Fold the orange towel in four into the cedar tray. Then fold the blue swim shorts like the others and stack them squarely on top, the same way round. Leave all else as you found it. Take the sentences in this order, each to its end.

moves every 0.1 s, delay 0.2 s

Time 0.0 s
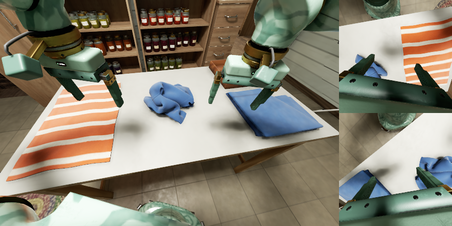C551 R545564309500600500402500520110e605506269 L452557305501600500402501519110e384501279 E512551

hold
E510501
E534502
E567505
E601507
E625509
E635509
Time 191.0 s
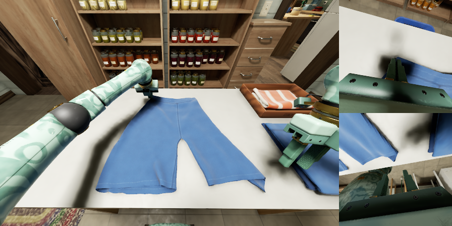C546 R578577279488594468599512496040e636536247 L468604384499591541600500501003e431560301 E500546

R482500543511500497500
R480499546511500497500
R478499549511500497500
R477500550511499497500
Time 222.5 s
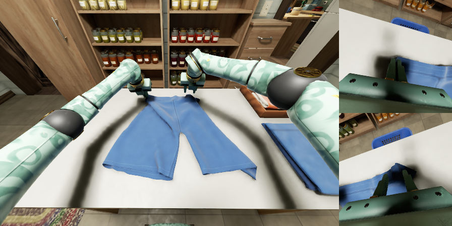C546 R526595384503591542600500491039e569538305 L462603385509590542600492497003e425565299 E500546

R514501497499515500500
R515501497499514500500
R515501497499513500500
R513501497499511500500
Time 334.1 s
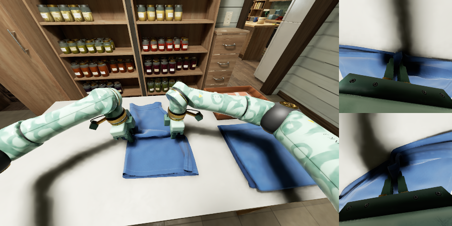C543 R502609327491600499511500401012e577559308 L456609322514599502489500599010e393563278 E494543

R500498500 L500498500
R501492500 L499492500
R501483500 L499483500500500501500
R500475499 L499476499
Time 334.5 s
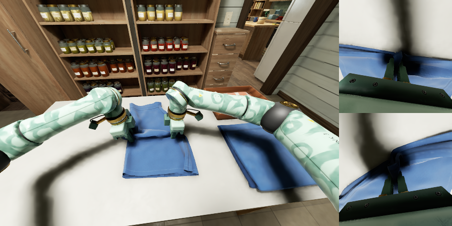C543 R502609327491600499511500401011e577558307 L456608322514599502489500599009e393563278 E494543

R500471499 L500472499
R500472499 L499472500
R500472500 L500472500499501500500
R500472500 L500472500
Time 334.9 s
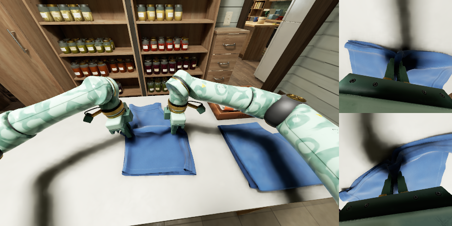C543 R502600327491600499511500401011e577553308 L456600322514599502489500599008e392557279 E494543

R501474499 L500475499
R500478499 L499478499
R500484500 L499483499
R500489500 L500488500500500501500
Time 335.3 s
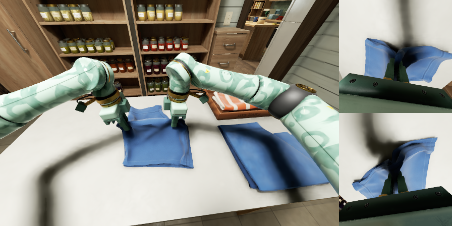C543 R503588327491600499511500401011e577546309 L456588322514599501490500599008e392549280 E494543

R501494499
hold
R500499499
L500499499
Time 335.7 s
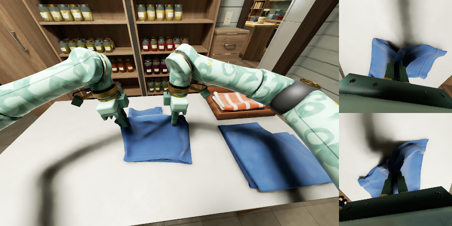C543 R503584327491600499511500401011e576543309 L456584322513599501489500599008e392545281 E494543

R500498500 L500498499
R500493501 L500493500
R500486502 L500486501501500500500
R500478504502501500500 L500478503502500500500
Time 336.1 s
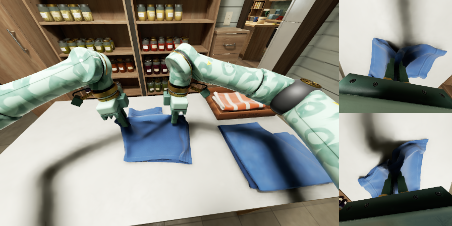C543 R503584327491600499511500401011e576542309 L456584322513599501489500599008e393545281 E494543

R499472505 L499472505503500500500
R499469507503500500500 L499469507
R499469509 L499469508502500500500
R499470510503500500500 L500470510503500500500e506486503
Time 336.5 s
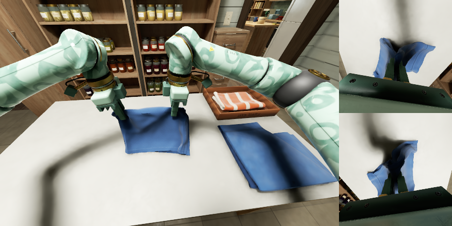C543 R502574329491600501510502401011e575537309 L456574324513599504489497599008e393540281 E494543

R499471510503500500500 L499471510503500500500
R499472511503500500500 L499472511503500500500
R499472512503500501500 L499472512504500500500
R498473514504500501500 L499473514504500500500
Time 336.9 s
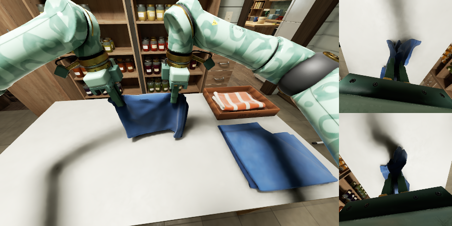C543 R502562334491599505511506401011e573528309 L455562329513599507489494599008e395533283 E494543

R498473515504500501500 L499473515504500500500
R499474517504500500500 L499474517504500500500
R499475518504500500500 L499475518504500501500
R498477518504501500500 L498478517504500501500
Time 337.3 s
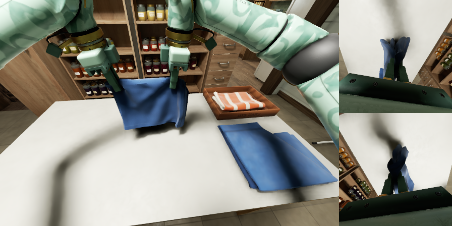C543 R501551340490599510511511401011e570520307 L455551335513598512489489599008e399526284 E494543

R498480516504501501500 L499481516504500500500
R499485512504500501500 L498486513503500500500
R499490508 L500490509
R500495504 L500494504502499500500
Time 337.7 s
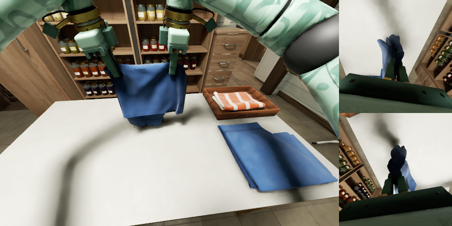C543 R500542348490598514510515402011e565514306 L454542343513598517490484598008e404521285 E494543

R500497501
hold
hold
hold
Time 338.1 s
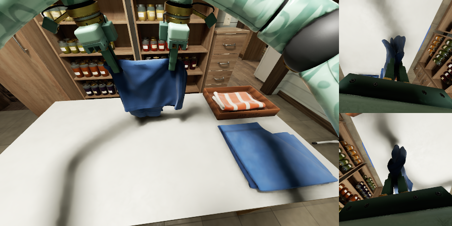C543 R500540350490598516510517402011e563512305 L454540344512597519489483598008e406520286 E494543

hold
hold
hold
hold
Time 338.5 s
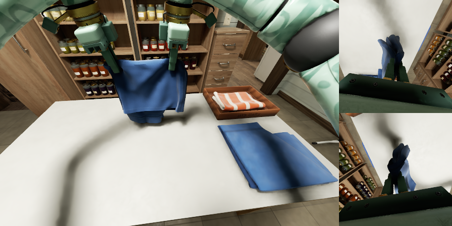C543 R500540349490598516510517402011e563512305 L454540344512597519489483598008e406520286 E494543

hold
hold
hold
hold
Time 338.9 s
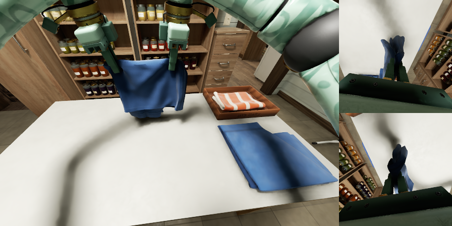C543 R500540349490598516510517402011e563512305 L454540344512597519489483598008e406520286 E494543

hold
hold
hold
hold
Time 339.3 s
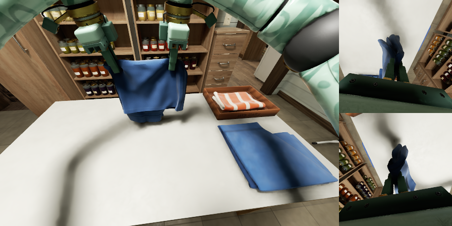C543 R500540349490598516510517402011e563512305 L454540344512597519489483598008e406520286 E494543

hold
hold
hold
hold
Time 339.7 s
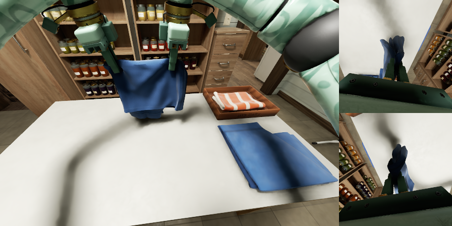C543 R500540349490598516510517402011e563512305 L454540344512597519489483598008e406520286 E494543

hold
hold
hold
hold
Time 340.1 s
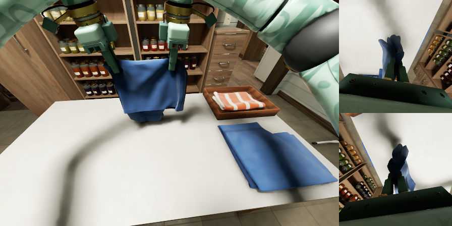C543 R500540349490598516510517402011e563512305 L454540344512597519489483598008e406520286 E494543

hold
hold
hold
hold
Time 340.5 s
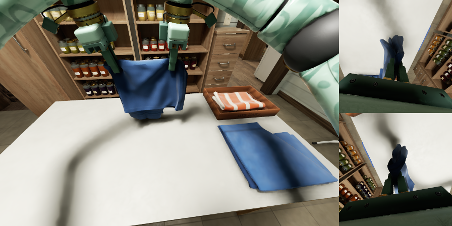C543 R500540349490598516510517402011e563512305 L454540344512597519489483598008e406520286 E494543

B499498500
B498493500
B496487500
B493480500
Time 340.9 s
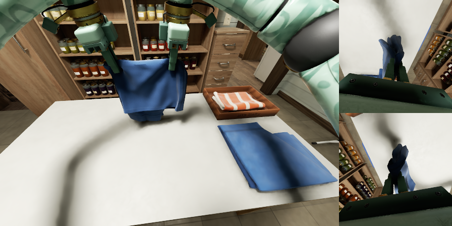C543 R500540349490598516510517402011e563512305 L454540344512597519489483598008e406520286 E494543

B491474499
B489468499
B487462499
B485457500
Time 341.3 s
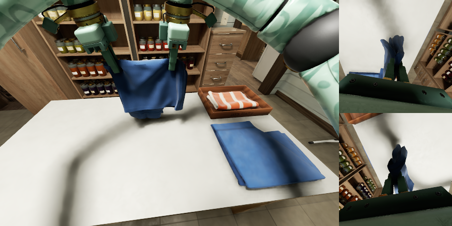C543 R500540349490598516510517402011e564512305 L454540344513597519489483598008e406520286 E494543

B484453500
B482449499
B481446499
B480444499
